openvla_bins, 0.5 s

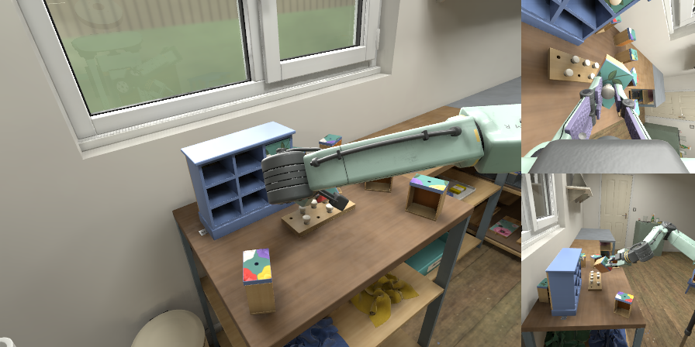R 131 21 649, 38 5 93, 49 -86 -15, 19. Base. Camera 528, -10 -87 -48

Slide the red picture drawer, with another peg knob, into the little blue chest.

96 135 116 151 101 62 0 128 128 128
